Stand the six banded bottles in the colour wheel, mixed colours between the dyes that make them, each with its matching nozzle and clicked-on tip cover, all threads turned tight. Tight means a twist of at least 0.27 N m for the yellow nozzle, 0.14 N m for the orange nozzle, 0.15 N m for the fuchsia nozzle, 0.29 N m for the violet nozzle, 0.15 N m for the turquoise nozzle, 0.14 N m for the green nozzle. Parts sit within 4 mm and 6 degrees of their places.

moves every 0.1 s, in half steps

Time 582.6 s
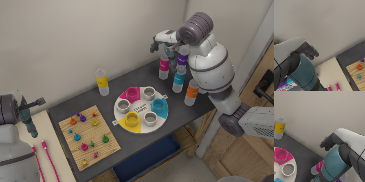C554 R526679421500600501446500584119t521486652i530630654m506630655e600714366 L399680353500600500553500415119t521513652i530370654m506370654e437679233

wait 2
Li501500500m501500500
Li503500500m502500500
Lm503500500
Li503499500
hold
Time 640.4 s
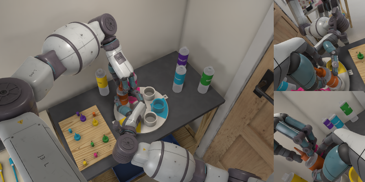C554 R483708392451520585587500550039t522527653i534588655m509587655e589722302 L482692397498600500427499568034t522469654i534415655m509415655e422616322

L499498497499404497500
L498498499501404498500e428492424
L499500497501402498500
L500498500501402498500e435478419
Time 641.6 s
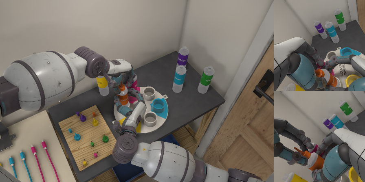C554 R483708392451520585587500550039t522527653i534588655m509587655e589723302 L482692397500600499439499421034t522469654i534415655m509415655e400598293

L500500500500450500500e494498490
L499500502502448501500e494518494
L499502502500446500500
L501500503500438500500
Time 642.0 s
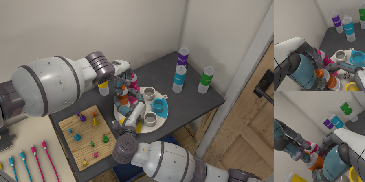C554 R483708392451520585587500550039t521527653i534588655m509587655e589723302 L482692397501600499472499404034t522469654i534415655m509415655e399599292

L499500502499432502500
L501502503501422503500e518510533
L501500503501414503500
L501502503499408502500e546502566
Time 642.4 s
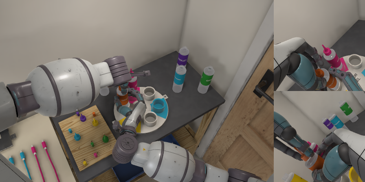C554 R483708392451520585587500550039t521527653i534588655m509587655e589722302 L482692397502600500527500404034t522469654i534415655m509415655e402602298

L499504502498404504500
L499502502498404504500e565502581
L499502502498404504500e567500578
L499500502496404503500
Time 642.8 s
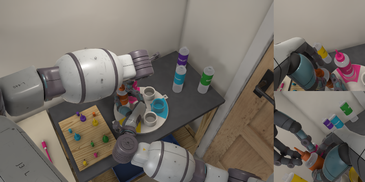C554 R483707392451520585587500550039t521527653i534588655m509587655e589723302 L481691398502600502581500441034t522469654i534415655m509415655e413602312

L497502501496404503500e567514569
L498506499495414504500t500495500i500504500m500504500
L500502500495430504500t500494500i500506500m500507500
L501502498495452502500t500494500i500506500m500505500
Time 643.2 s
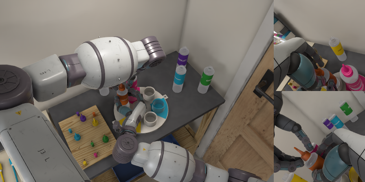C554 R483708392451520585587501550039t522527653i534588655m509587655e589722301 L481692398500600502600500493025t522465654i534419655m509420655e424606323

L500500500497476501500t500494500i500506500m500506500
Lt500495500i500506500m500501500
Lt500493498i499504499m500504498
L500502500498512499500t502479493i498509497m499511495
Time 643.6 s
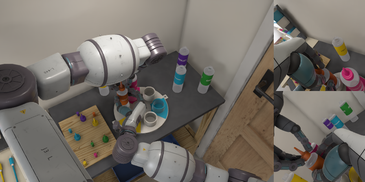C554 R483708392451520585587500550039t521527653i534588655m509587655e589722301 L481692398500600501600500498018t522462654i534426654m509421655e426607324

L500504500498532499500t503469488i497513495m499516493e486486488
L498502499500556500500t502473490i498511496m499515494
L499502497501576498500i498511496m499516494e455478457
L499500497501590498500m499515494
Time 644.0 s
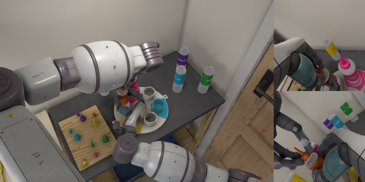C554 R483708392451520585587501550039t521527653i534588655m509587655e589723302 L482692398500600500591500458015t523460653i533427654m509422654e421604320

L499502497501596498500t501475491i499510496e434482429
L499502497501596498500t500476492m499514495
L499502497502596496500t500477492i499509497m499513495e434494420
L501502498502596496500t499478492i498508497
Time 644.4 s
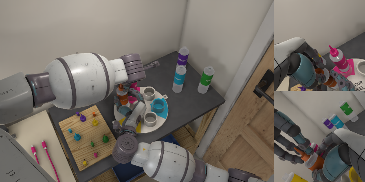C554 R483708392451520585587500550040t522527653i534588655m509587655e589722302 L482692397500600499545500411015t523460653i534427654m508422654e409601306

L498502499502598496500t499479493m500512495e446498425
L497500501502592496500i499507498
L497502501502584496500e473480453
L500502500500576496500
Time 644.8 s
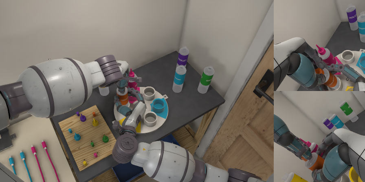C554 R483707392451520585587500550039t521527653i534588655m509587655e589722302 L481692397499600499485499401015t523460653i534427654m509422654e400600294

L500502500500566496500t498479493e494476483
L499502502500558496500
L496502503501554498500t498480494i499506498m499511496
L498500504501552498500e493528496
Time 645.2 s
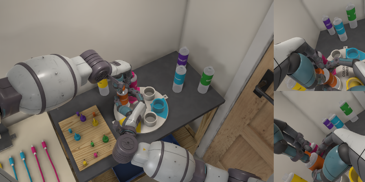C554 R483708392451520585587501550040t522527653i534588655m509587655e589723302 L481692396499600500447499415016t523460653i534427654m509422654e400596292

L498502504499552497500t498481494
L496502503499554497500t498482494i499505498
L496500503499556497500m500510496
L498502504501562498500
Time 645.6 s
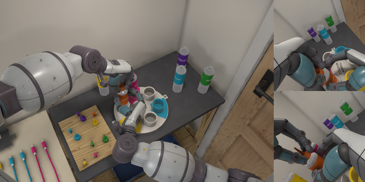C554 R483708392451520585587500550040t522527653i534588655m509587655e589723302 L481692396499600499419499441016t523460653i534427654m509422655e399605292

L499502502501568498500
L498502504499576497500t498481493i499506498m499511495e526544544
L498502504498586499500
L500502504498594499500t498480493i498507498m499512495e550528571
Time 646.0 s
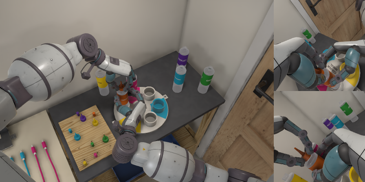C554 R483707392451520585587500550040t522527653i534588655m509587655e589722302 L480693396500600500400500492015t523460653i534427654m509422654e403614299

L503502504498596499500t498477492i498508497m500514494
L501502503500596500500t498475491i498510497m500515494e567514582
L500502504500596500500
L500502504499596502500e576500578
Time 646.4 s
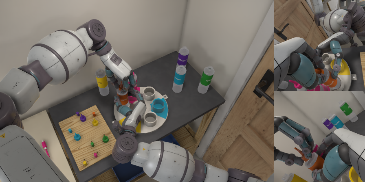C554 R483708392451520585587500549040t522527653i534588654m509586655e589722302 L480693397501600501416500555015t524460653i534426654m509422654e414618314

L503502504499598502500m499514494
L503502504499594502500t495476492e572492565
L503504504498578504500t493477492i498510496m499513495
L501502503498556504500t490478492m500511495
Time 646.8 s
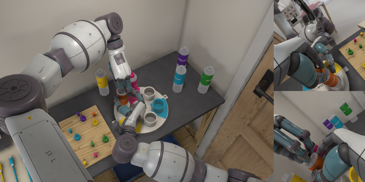C554 R483708392452520585587500549040t522526654i534587654m509586654e589722301 L481693397500600501460500592014t529458653i534425654m508424654e427617325

L500502500499532502500t488480493m500510496
Lt486481493
Rt500519496m500494499 Li499510497
Lt486480492
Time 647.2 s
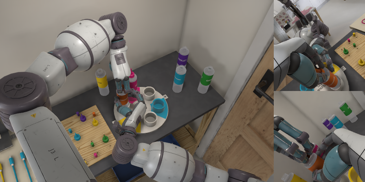C554 R483708392452520585587500549038t521527653i534586654m509585654e589722301 L480693397500600500468500595014t528459653i533425654m508424654e429617327

Rt500517496i499493499m500495499 Lt494483494i499509497m500508496
Rt500507499i499497500m500498500 Lt494492498i499504499m500504499
Rt500499500i500500499m499500500 Lt500500501i499499500m501500500
Ri500501500m500501500 L500502500t499501500m500499500
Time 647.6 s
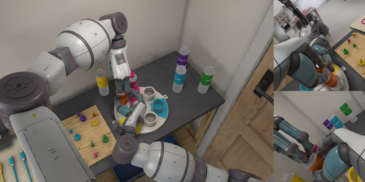C554 R483708392452520585587500549041t521525654i534587654m508585654e589723301 L480692397500600500468499595016t530461654i534424654m508425654e429617327

Li500499500m500498500
Rt499500500i500501500m500501500 Lt498500499i500499500m500498500
Rt499499500i500502500m500502500 Lt498501500i500498500m500497500
Rt500495500i500506500m500507500 Lt497506500i500493500m500493500
Rt500492499i500510500m500512500 Lt494509500i500491500m501490500
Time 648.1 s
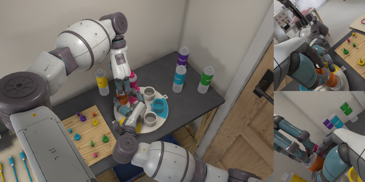C554 R483708392451521585587500550049t521522654i534592654m509591654e589722301 L480693397500600500469500595025t528465653i534419654m508419654e429617327

Rt501492499i500509500m500512500 Lt493508500i500493500m501493501
Rt501496500m500506500 Lt495504500i500497500m501497501
hold
Lt499499500
Lt499499500
hold
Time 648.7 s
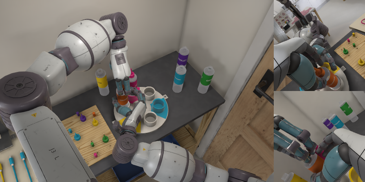C554 R483708392451521585587500550062t521516653i534599654m509599654e589722302 L480693397500600500469500595035t522470653i534414654m509414655e429617327

L500492500
L500480500
R506500494500498500500 L500460500500494500500e495476497
R513498484500494500500 L500444500500484500500e489470492
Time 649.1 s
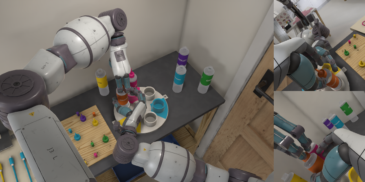C554 R484708392450521584586500551062t521516653i534599654m509599654e590723301 L480687397499600500466500594035t521470653i534414654m509414655e429615327

R532496467500486500500e563510493 L500440500500466500500e477474483
R549492449500478500500e597512489 L498450499500450500500e467482473
R565494431500472500500e629510484 L496466498498438499500e459490466
R572490423500466500500e648502481 L494474499498434499500e454492459
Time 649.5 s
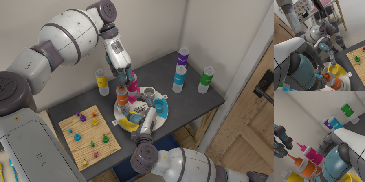C554 R493706380438521575577500564062t521516653i534599654m509599654e607725299 L480678397499600500435500576035t521470653i534414654m509414655e423611322

R574490424502466501500e649492482 L493478501500434500500e451494452
R566490429502468501500e637486484 L491484500500434500500e448496449
R550494446500476500500e604484489 L486486501501434498500e447496446
R533494465500484500500e569484495 L479488505499434497500e449494443
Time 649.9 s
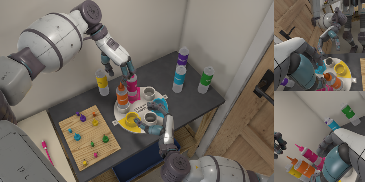C554 R505704366424521562563500577062t521516653i534599654m509599654e634723296 L478674397499600500408499540035t521470653i534414654m509414655e413609313

R514498483500492500500 L473488508501434498500e453492444
L468492512501434498500e453492440
L463496518501432498500e457494442
L458502523501432498500e463492448
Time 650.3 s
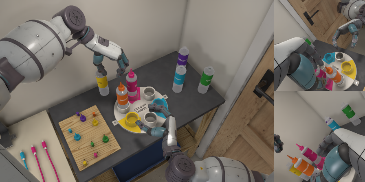C554 R506704365423521560561500579062t521516653i534599654m509599654e638722296 L471673400499600499400499494035t521470653i534414654m509414655e404607302

L453508527500434500500e469494453
L453514531500434500500e475490459
L452520538502434501500e480492466
L450522541502434501500e484488471
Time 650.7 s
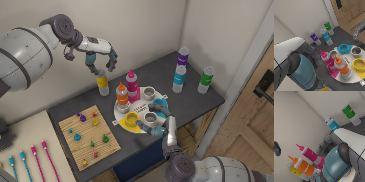C554 R506704365423521560561500579062t521516653i534599654m509599654e638721296 L462675407500600498413499450035t521470653i534414654m509414655e399605294

L454526546502434501500e493484484
L459524550502434501500e500476496
L466524554502436501500e508470507
L472520555502438501500
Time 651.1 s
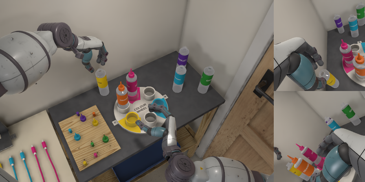C554 R506704365423521560561500579062t521516653i534599654m509599654e638721296 L454680417501600498444499417035t521470653i534414654m509414655e399601293

L481516547504450502500
L489510533504466502500
L493508517502482501500
hold
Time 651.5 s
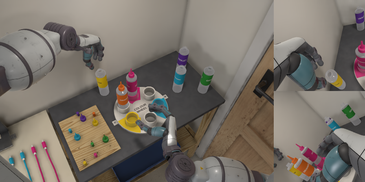C554 R506704365423521560562500579062t521516653i534599654m509599654e638722296 L451682423501600499463500407035t521470653i534414654m509414655e402597296

R500500500
hold
hold
L504508502502500501500
L505518503504500500500
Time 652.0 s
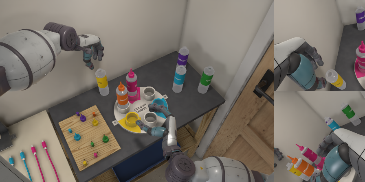C554 R506704365423521560561500579062t521516653i534599654m509599654e638722296 L452682423501600500463500407035t521470653i534414654m509414655e402597296

L510536503505500498500
L510546503506500497500e500518504
L508550502506500497500e502516508
L504544502t500498500i500501500m500502500
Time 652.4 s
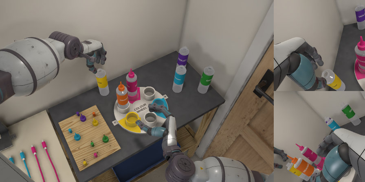C554 R506704365423521560561500579062t521516653i534599654m509599654e638722296 L454690424502600504463504407035t521470653i534414654m509414655e402600298

L502534501t500495500i500505500m500506500
L500528500t500492500i500508500m500509500
Lt500490500i500510500m500511500
L500504500t500496500i500505500m500506500
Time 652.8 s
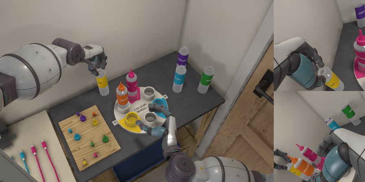C554 R506704365423521560561500579062t521516653i534599654m509599654e638722296 L454696424503600504463505407020t521462653i534422655m509423655e403603298

Lt500496500i500505500m500504500
Lt501494498i499503499m500503498
Lt502479493i498510496m500509495
Lt504469487i497515494m499513493
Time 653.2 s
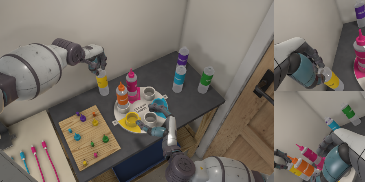C554 R506704365423521560561500579062t521516653i534599654m509599654e638721296 L454696424503600505463505407012t521458653i534423655m509429653e403603298

Lt504475490m499509495
Lt506478492i497519494m500506498
Lt507480493i497520493m500501500
L500494500t507481493m500501501
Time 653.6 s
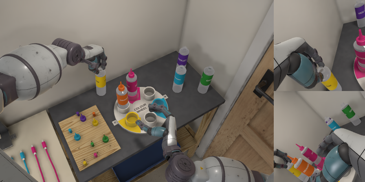C554 R506704365423521560561500579062t521516653i534599654m509599654e638721296 L454696424503600505463505407004t519454651i534422655m508436650e403603298

L500486500t507484494i498515495m500499501
L500478496t506487496i498514496m500498502
L501474489t506489497i498513496m500497501
L505470471t506492498i497512496
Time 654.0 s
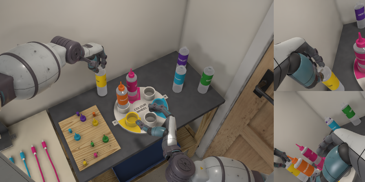C554 R506704365423521560561500579062t521516653i534599654m509599654e638721296 L454692423503600505463505407006t519454651i535421655m508434651e402601297

L511464447t506493498m501497501e478468456
L514462425t505494498i497511497e467480439
L513458414t504492498i498513496e458500422
L517462407t504489497i498513496m499500500e459506421
